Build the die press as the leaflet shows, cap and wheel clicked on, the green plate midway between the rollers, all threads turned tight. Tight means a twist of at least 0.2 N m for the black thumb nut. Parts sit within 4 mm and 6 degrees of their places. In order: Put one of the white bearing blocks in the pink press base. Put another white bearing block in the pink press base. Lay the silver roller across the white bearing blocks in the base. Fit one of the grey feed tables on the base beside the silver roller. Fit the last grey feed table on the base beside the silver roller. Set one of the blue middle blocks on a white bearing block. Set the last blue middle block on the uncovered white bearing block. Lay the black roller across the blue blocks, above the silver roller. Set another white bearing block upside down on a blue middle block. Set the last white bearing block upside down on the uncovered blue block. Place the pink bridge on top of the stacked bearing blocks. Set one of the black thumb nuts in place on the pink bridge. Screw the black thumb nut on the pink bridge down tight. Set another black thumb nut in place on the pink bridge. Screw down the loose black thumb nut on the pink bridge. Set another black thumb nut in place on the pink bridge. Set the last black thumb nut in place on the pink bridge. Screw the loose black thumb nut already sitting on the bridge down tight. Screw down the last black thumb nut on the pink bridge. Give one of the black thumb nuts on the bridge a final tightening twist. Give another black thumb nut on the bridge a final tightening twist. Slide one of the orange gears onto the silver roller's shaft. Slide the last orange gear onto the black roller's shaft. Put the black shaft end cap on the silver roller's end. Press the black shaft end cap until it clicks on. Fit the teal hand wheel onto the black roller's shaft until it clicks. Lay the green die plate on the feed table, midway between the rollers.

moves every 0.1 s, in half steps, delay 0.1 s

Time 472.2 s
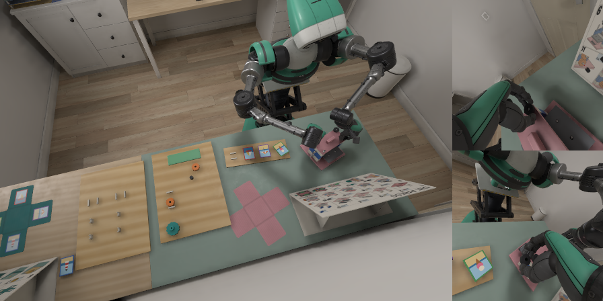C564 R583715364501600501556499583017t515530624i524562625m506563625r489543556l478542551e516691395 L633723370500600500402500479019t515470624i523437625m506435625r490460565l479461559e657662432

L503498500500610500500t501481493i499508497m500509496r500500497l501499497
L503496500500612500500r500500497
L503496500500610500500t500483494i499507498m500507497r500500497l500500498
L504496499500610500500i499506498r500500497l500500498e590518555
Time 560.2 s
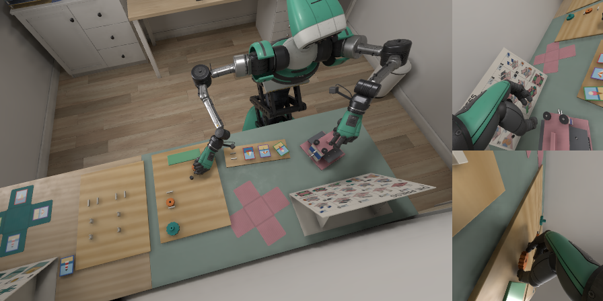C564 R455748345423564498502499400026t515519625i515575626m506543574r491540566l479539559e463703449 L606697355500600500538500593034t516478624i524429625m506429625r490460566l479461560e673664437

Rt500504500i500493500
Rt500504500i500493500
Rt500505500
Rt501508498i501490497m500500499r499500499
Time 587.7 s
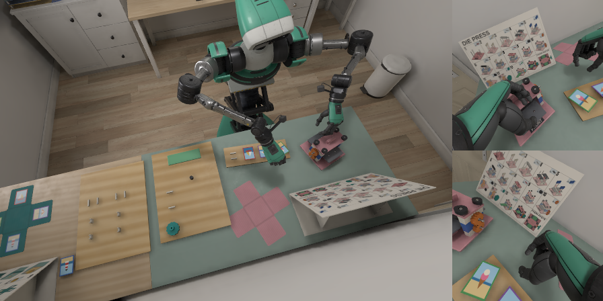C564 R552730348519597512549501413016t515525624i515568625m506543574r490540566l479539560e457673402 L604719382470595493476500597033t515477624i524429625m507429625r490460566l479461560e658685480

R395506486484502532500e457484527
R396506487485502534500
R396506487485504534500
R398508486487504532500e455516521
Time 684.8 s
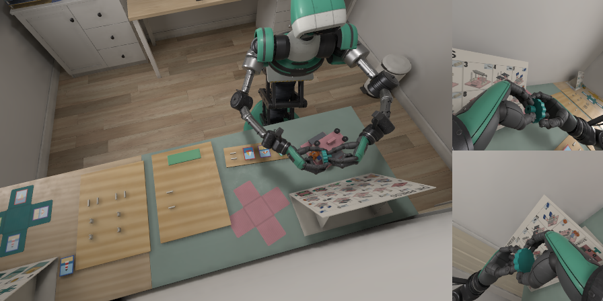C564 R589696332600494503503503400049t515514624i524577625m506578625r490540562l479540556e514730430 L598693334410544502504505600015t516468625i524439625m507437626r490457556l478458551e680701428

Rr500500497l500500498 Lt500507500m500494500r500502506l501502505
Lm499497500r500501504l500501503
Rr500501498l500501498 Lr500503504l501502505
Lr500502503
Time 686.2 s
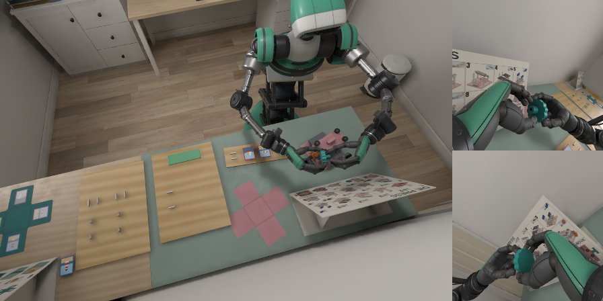C564 R588697332600494503503503400049t515514624i524577626m506578625r490542556l478542551e513730430 L600692334410544502504505600030t515476625i524431625m506431625r490460566l478461560e681701428

R440508510500500503500 L554500522502496496500t500494500i500505500m500505500
R424508514500498507500 L558512542501494494500t500494500i500505500
R408504521497496510500e448494524 L557524560502492493500t499494500i500505500m500505500e579502556
R402504525497496510500 L555534571504490492500t499495500i500505500m500505500
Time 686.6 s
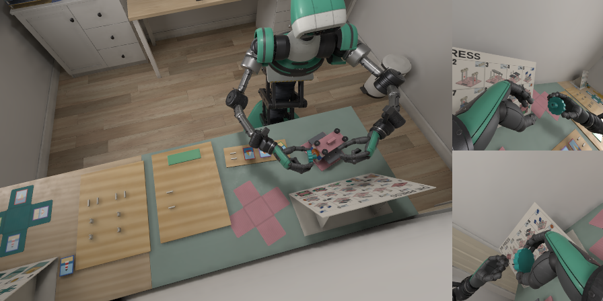C564 R573699334600497504504503400049t515514624i524577626m506578625r490542556l478542551e508731433 L612694340412547499501504600020t516470625i524436625m506435625r490460566l478461560e690702434

R400506527498496511500 L552540576504488489500t500495500i500505500m500505500
R399504525498496511500 L550542578504488489500t500495500i500506500m500505500
R399504525498496511500 L549538573506490491500t500494500i500506500m500505500
R402504525498496511500 L544536567506492491500t500494500i500506500m500505500
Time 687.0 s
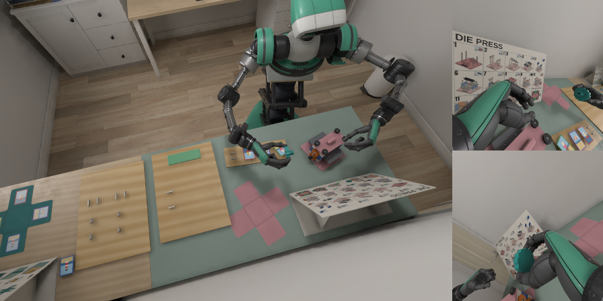C564 R552700340600506506506502400049t515514624i524577626m506578625r490542556l478542551e497730439 L623703356416553492492501600007t515464625i524442626m506441625r490460566l478461560e706702449

R402504525498496511500 L532528551502494493500t500494500i500506500m500505500
R399506525498496511500 L521518532502496496500t500495500m500505500
R399504525497496510500e469474515 L509508516t500497499i499502499m500501500
R399504525497496510500 Lt501492497i499504498m500503498r500500499l501500499
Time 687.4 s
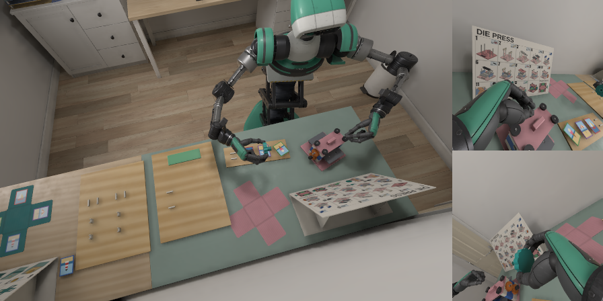C564 R530702346599514508508501400049t515514624i524577626m507578625r490542556l478542551e489727444 L629709365418557489487499599000t515458625i524448626m506447626r490460566l478461560e714702461

R402504525498496511500 Lt501486495i498507497m500505497r500500497l501500497
R402504525498494511500 Lt501485495m500506497
R406504525498496511500 Lt501496499i499503500m500501500r500500497l501500497
R415504523498496511500 Li499503499r500500497l500500498
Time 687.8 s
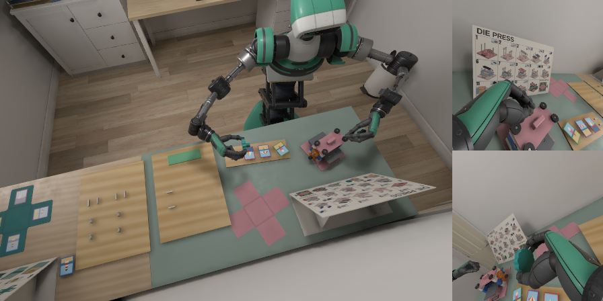C564 R509703352597522511511500401049t515514624i524577626m507578625r490542556l478542551e484721446 L629709366418557490487499599000t515455624i524449625m506448625r490460563l479461557e714702462

R437502516499496508500 Ll500500498
R460500510499498506500 Lr500499498l500499499
R482500506
hold
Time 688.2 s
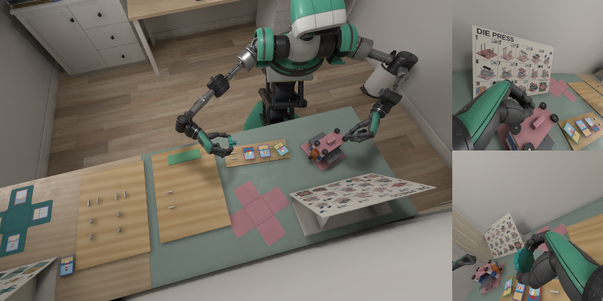C564 R496704355596527513513500401049t515514624i524577626m507578625r490542556l478542551e483714445 L629709366418557490487499599000t515456624i524449626m506447625r490460560l479460555e714702462

R500500500
hold
hold
Rt504527495i498485497r500501499
Lt500496498i500503499
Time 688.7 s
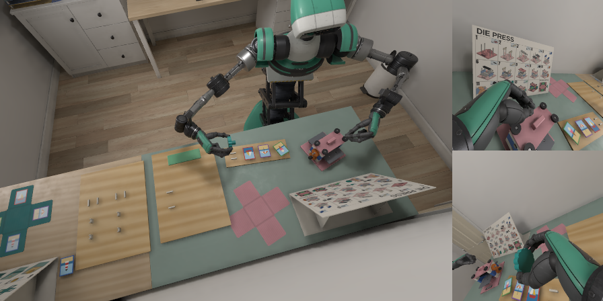C564 R496704355595527513513500401049t515514624i524577626m507578625r490542556l478542551e483714445 L629709366418557490487499599000t515456624i524449626m506447625r490459560l479460555e714702462

hold
hold
Li499502499
L502500499
hold
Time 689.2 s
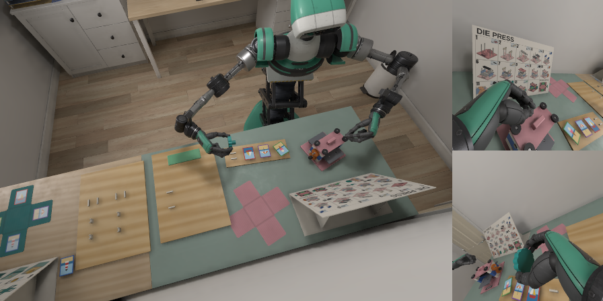C564 R496704355595527513513500401049t517513624i524577625m506578625r490543556l478542551e483714445 L629709366418557490487499599000t515456624i524449625m506447625r490459560l479460555e714702462

Rt501527494 Lt501496499i499503499
hold
hold
B499501504
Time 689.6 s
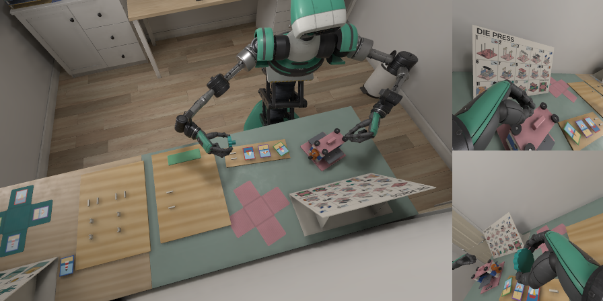C564 R496704355595527513513500401049t516513624i524577625m506578625r490543556l478542551e483714445 L629709365418557490487499599000t515456624i524449625m506447625r490459560l479460555e714702462

B496506515
B492512531
B488518546
B485522557
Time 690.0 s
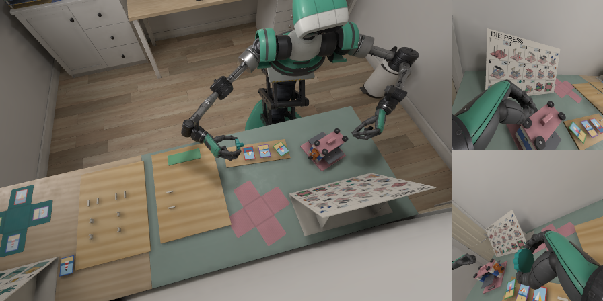C564 R509705351595527519519501402049t516513624i524577625m506578625r490543556l478542551e489714441 L641709370419557485481499598000t515456624i524449625m506447625r490459560l479460555e718702469

B483525565
B482526569
B482526568
B483524563
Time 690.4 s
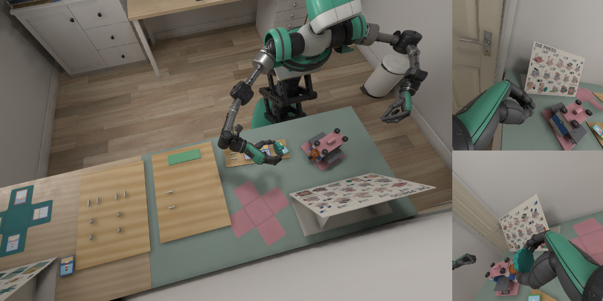C564 R553704346589527537538500408049t516513624i524577625m506578625r490543556l478542551e514714431 L679709391424557469462499593000t515456624i524449625m506447625r490459560l479460555e734702501

L498498501 B485521555
B489516543
B493511528
hold
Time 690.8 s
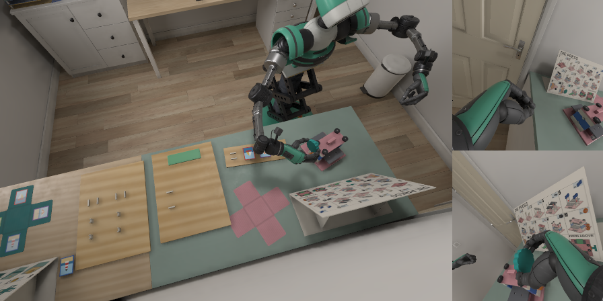C564 R584704349583527549551500414049t516513624i524577625m506578625r490543556l478542551e536714426 L702708411429557459450499586000t515456624i524449625m506447625r490459560l479460555e742702532

hold
hold
hold
hold
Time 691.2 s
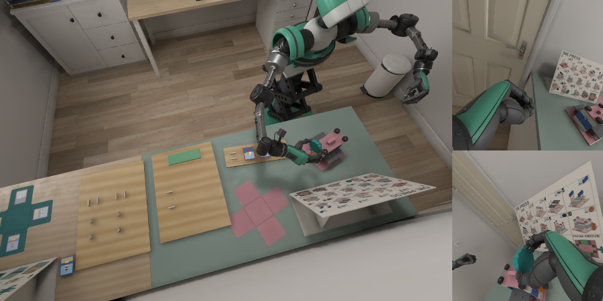C564 R587704348582527551552500415049t516513624i524577625m506578625r490543556l478542551e539714426 L704709412430557458448499585000t515456624i524449625m506447625r490459560l479460555e743702535

hold
Rt501527495
hold
hold
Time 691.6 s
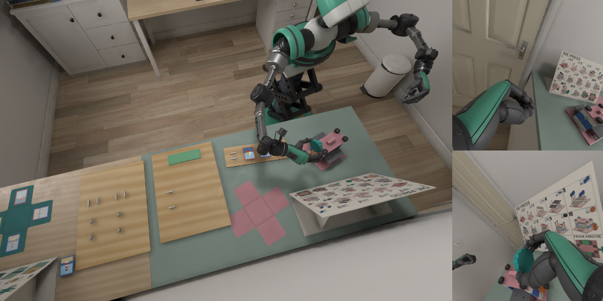C564 R588704349582527551552500415049t516513624i524577625m506578625r490543556l478542551e539714426 L705709413430557458448499585000t515456624i524449625m506447625r490459560l479460555e743702535

hold
R501512502 L489504496
R501530502 L473512487
R500558500500500497500 L448522476
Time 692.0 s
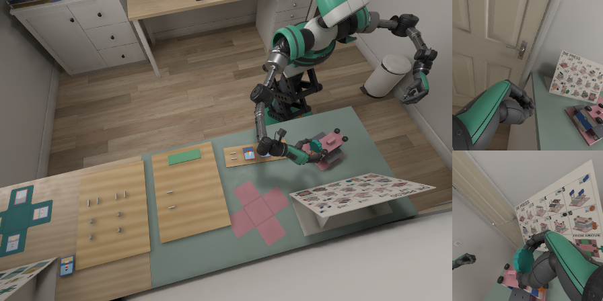C564 R588706349582527550552500415049t515513624i524577625m506578625r490543556l478542551e539715426 L703709412430557458448499585000t515456624i524449625m506447625r490459560l479460555e743702535

R500578500500498497500 L431528467
R500588500 L419534461
R501586502502498499500 L415536459
R501576502 L412538458i499502499e482518431
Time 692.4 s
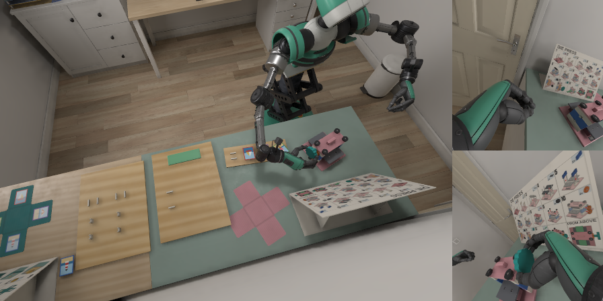C564 R588723349582526551553500415049t515513624i524577625m506578625r490543556l478542551e540720427 L688716405429557458448499585000t515456624i524449625m506447625r490459560l479460555e741705525

R500560500 L412538458
R500538500 L410536459
R500518500 L413536460t500496499
R500506500 L413536460
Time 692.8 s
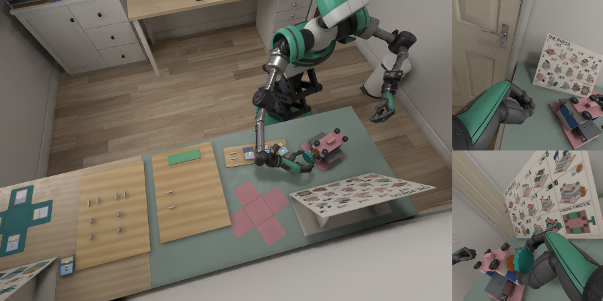C564 R588734349582525552554500416049t515513624i524577625m506578625r490543556l478542551e543724427 L669724395429557458448499586000t515456624i524449625m506447625r490459560l479460555e736710510

L413538460e452526431
L413538460i499503499e447524435
L417534462e444526442
L427530469e448524449
